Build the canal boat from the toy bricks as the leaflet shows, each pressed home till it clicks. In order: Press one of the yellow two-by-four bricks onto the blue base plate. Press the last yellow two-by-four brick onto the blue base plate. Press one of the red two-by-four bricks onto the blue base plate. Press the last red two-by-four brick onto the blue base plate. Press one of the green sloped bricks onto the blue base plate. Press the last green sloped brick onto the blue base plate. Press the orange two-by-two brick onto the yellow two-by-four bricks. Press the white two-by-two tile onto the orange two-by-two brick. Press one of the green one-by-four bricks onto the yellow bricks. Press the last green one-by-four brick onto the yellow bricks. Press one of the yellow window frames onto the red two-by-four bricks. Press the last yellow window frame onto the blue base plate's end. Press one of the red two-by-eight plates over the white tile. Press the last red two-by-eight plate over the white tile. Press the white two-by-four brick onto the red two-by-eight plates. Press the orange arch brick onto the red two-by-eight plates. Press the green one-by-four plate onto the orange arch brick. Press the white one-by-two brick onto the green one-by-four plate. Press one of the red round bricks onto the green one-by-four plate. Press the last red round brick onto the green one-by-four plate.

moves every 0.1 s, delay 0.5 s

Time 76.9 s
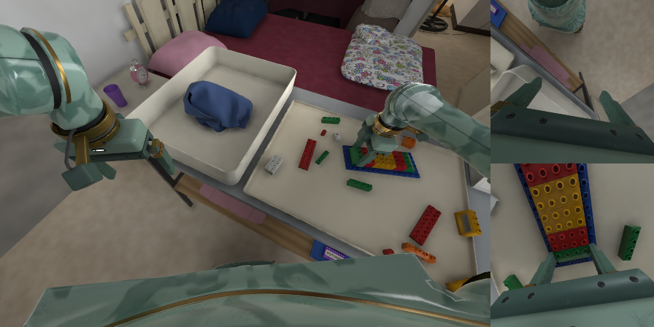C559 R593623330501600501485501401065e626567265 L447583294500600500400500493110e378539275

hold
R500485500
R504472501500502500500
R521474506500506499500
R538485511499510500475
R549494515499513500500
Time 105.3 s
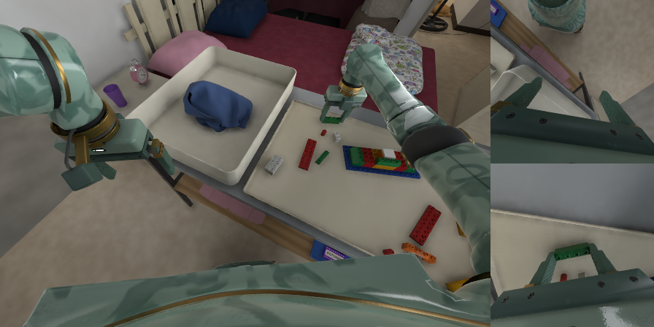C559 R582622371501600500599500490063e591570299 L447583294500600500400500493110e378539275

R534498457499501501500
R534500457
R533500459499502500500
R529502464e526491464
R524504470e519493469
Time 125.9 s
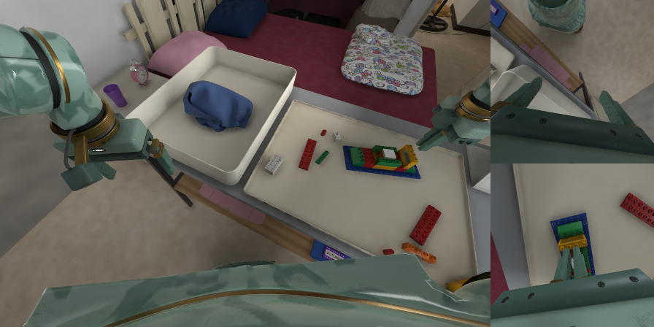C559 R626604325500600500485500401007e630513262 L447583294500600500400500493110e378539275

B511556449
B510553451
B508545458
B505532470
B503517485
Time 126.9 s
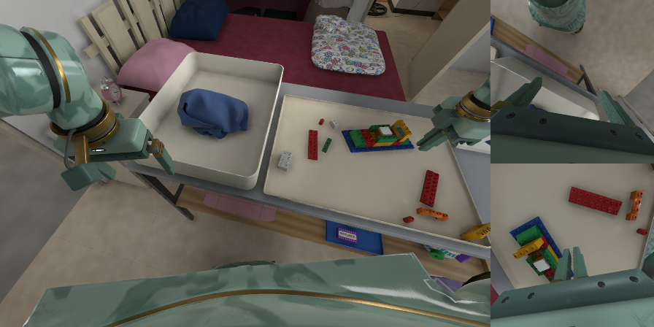C559 R626603325500600500485500401007e631513262 L447583294500600500400500493110e379539275

hold
hold
R507500487500507500540
R514501473500514500540
R520502461500520500540e505488469
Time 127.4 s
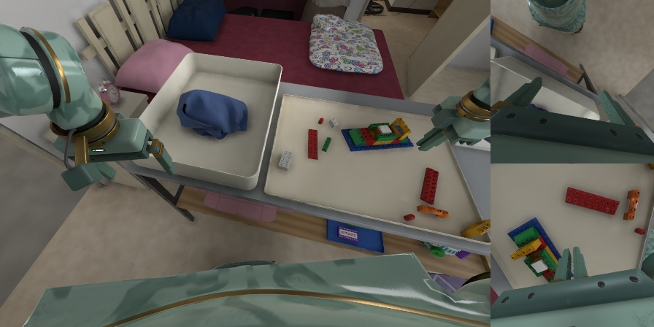C559 R626604325500600500485500401007e631513262 L447583294500600500400500493110e378539275

R524502454500523500535e499477472
R525502452500525500500
R526502451499525500500
R526502451499525500500
R526502451499525499500
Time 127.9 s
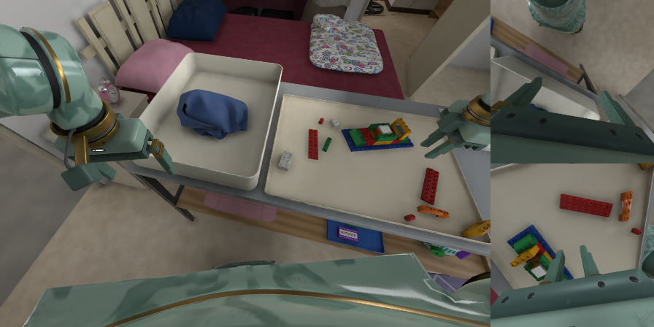C559 R629604320500600500476500403045e632513256 L447583294500600500400500493110e378539275

R525503452500524499500
R524505455500523500500
R520510462499520500500
R515515471499517500500
R508517483499513500500
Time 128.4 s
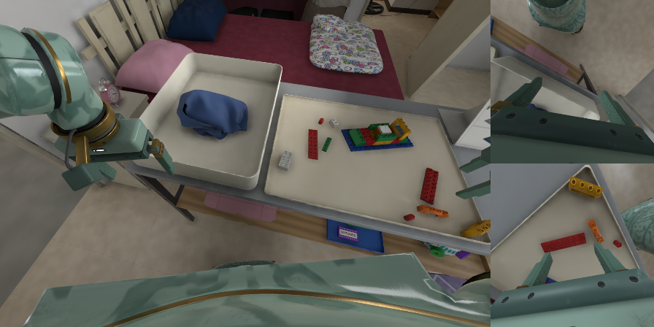C559 R641606296500600501437500423080e630501243 L447583294500600500400500493110e378540275

R503515493500508500500
R501509498500504499500
hold
R500500499
hold
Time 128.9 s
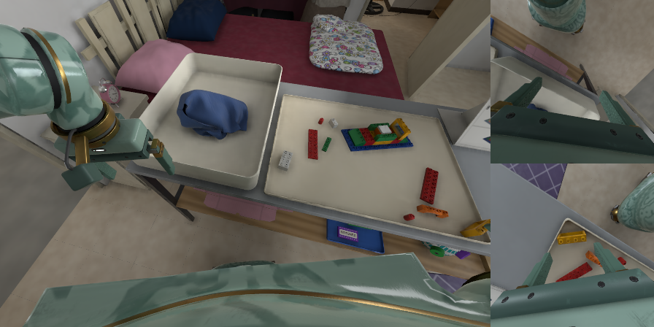C559 R652610275500600500412500453080e629498236 L447583294500600500400500493110e378540275

hold
hold
R500508500
R499516501500499501500
R499521501
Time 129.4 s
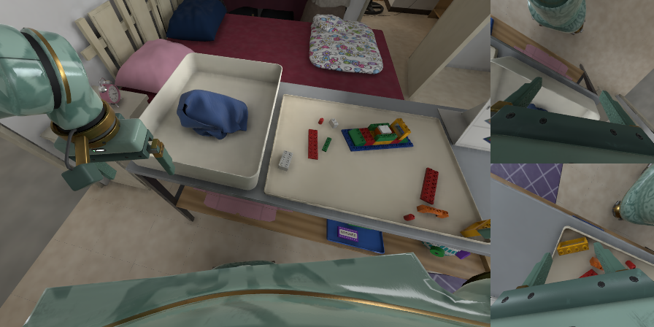C559 R653615273500600500408501460080e630501237 L447583294500600500400500493110e378540275

R500520500e505513510
R500514499e503509509
R500507500e501504505
Re501502501
hold
hold
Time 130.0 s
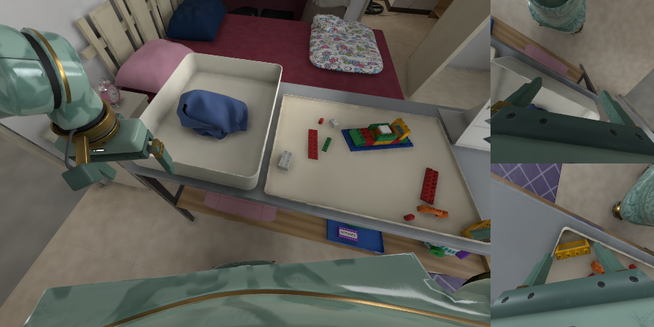C559 R653620273499600500409500459080e632505238 L447583294500600500400500493110e378540275

R500500499500500500474
hold
hold
hold
hold
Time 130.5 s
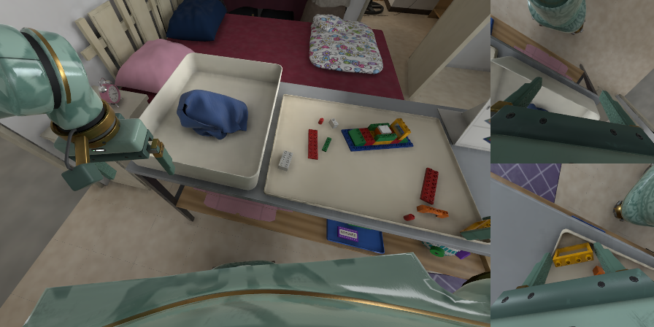C559 R653624273499600500409500459080e633508241 L447583294500600500400500493110e378540275

hold
R500484500500499499500
R499468502500497500500
R494457508500491500500
R488457516500485501500
R481469529499482500500
R475484540499481500500
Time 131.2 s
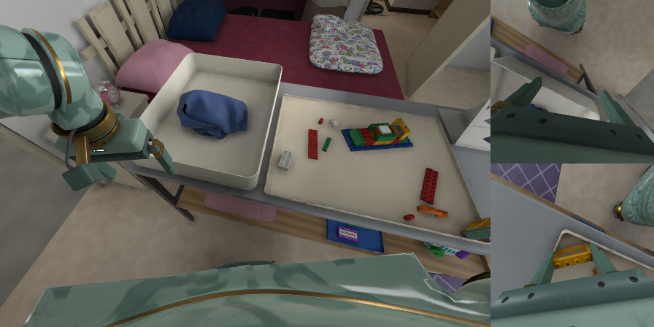C559 R653624273499600500409500459063e633508241 L447583294500600500400500493110e378540275

R471495545500481501500
R470499547501482501500
R470500546501482500500e504515525
R471500546500481500500e504518527
R470500547500481501500e505523527
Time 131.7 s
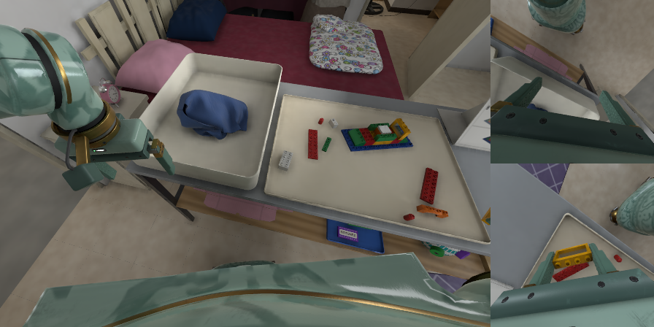C559 R649606280500600500418500442063e628496237 L447583294500600500400500493110e378540275

R470500547501482501500e503523528
R471500547501482500500e498519532
R471499547501481500500e491512538
R471499547501481500500e484506542
R470499547501482501500e478502544
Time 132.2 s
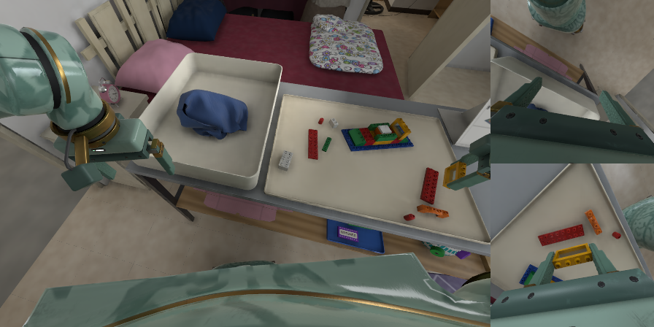C559 R633604304500600499443500418063e630502249 L447583294500600500400500493110e378539275

R470501547501482501500
R471504545501482501500
R476512536501484500500
R483518526502486500500
R491520514502490501500
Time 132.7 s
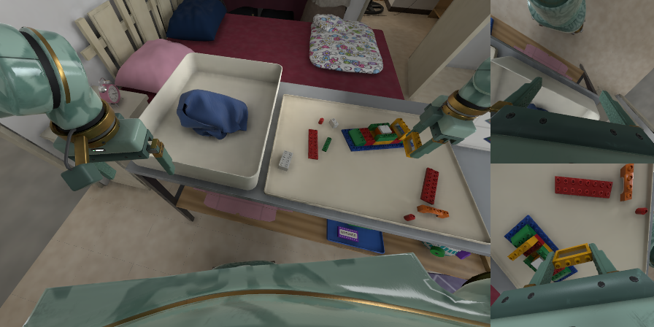C559 R619604328501600499473499404063e627511268 L447583294500600500400500493110e378539275

R497517506501494501500
R500510502501497500500
hold
hold
R500499499
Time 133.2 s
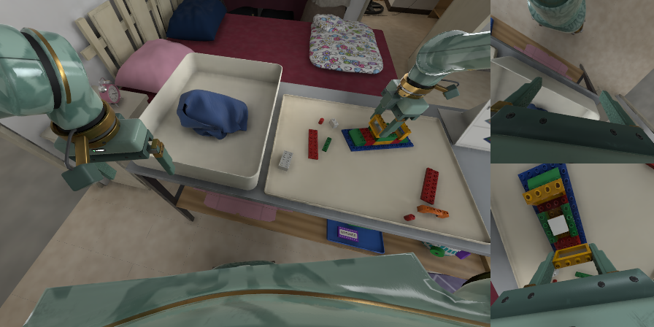C559 R606609348500600499502499400063e615516288 L447583294500600500400500493110e378539275

hold
hold
R500503499499501500500
R501507499499502500500
R501507499499502500500
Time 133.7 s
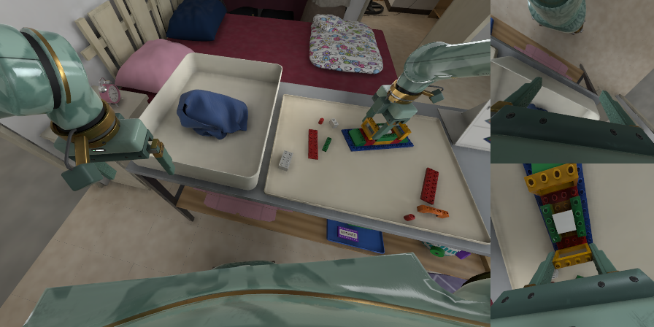C559 R605614350500600500508500400063e614519290 L447583294500600500400500493110e378539275

hold
R500500500
R500500500
hold
hold
hold
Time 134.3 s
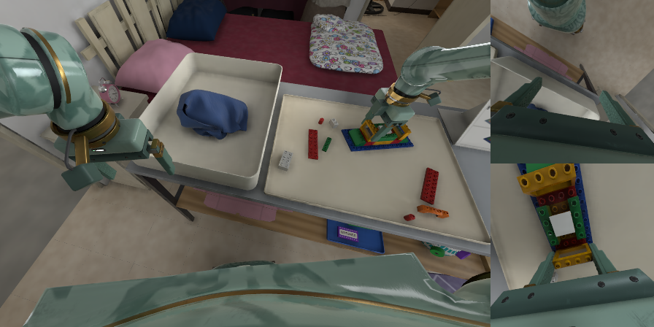C559 R605616350500600499506499400063e613520291 L447583294500600500400500493110e378539275

R500500500
R500501501
hold
R500501500
hold
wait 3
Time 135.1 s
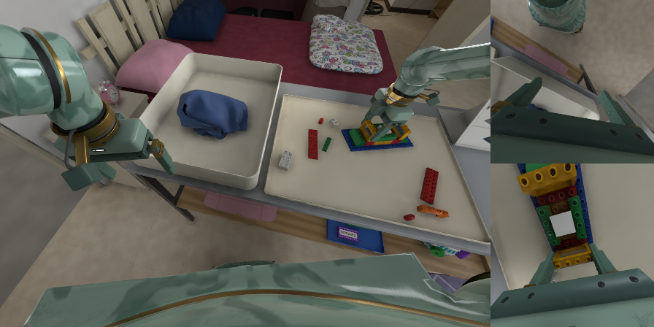C559 R605617350500600499506499400063e613521292 L447583294500600500400500493110e378540275

hold
R500504500
R500506499
R500509499
R500511499
R500509499
hold
R500504499
R500500499
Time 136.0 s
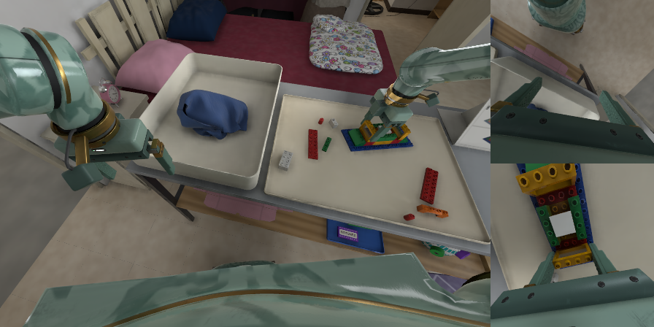C559 R605617351500600499506499400063e613521292 L447583294500600500400500493110e378540275

R500499499
hold
hold
hold
R500499499500500501510
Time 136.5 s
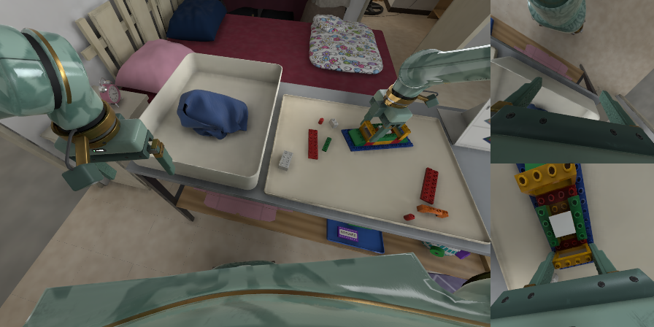C559 R605618350500600499506499400063e613521292 L447583294500600500400500493110e378540275

R500499499500500501509
hold
hold
hold
hold
R500485500
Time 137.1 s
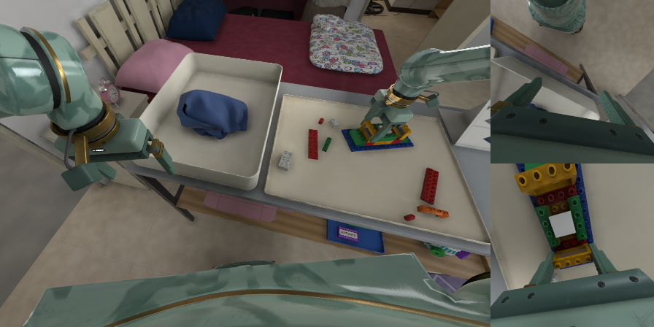C559 R605618350499600499506499400073e613521292 L447583294500600500400500493110e378539275

R501471499500499500500
R508463490500493500500
R517465479500487500475
R527477469500484500500
R532490462500482500500
R534498459499482500500
R534500458499482500500
